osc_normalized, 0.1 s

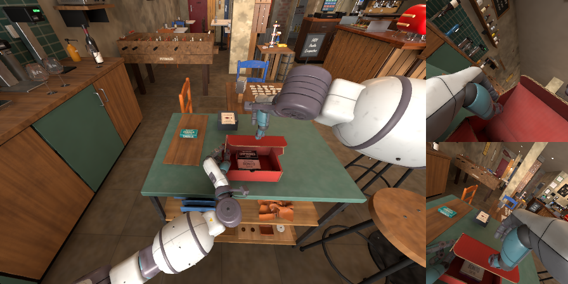R 689 -19 1063, 16 6 -99, 97 18 17, 46, tips 21 25 153, 30 91 155, 6 91 154. L 690 97 917, 99 -14 -5, -15 -94 -29, 0, tips 23 -46 153, 26 -67 156, 9 -56 79. Head 15 42. Camera 214 21 1406, 71 18 -68, 25 -97 0

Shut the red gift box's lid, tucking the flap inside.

[-0.004, 0.044, -0.019, -0.026, 0.014, 0.009, 0.23, 0.000, 0.000, 0.000, 0.000, 0.000, 0.000, 0.000, 0.000, 0.000, 0.000, -0.002, 0.000, 0.000, 0.000, 0.000, 1.00, 0.000, 0.000, 0.000, 0.000, 0.000, 0.000, 0.000, 0.000, 0.000, 0.000, 0.000]
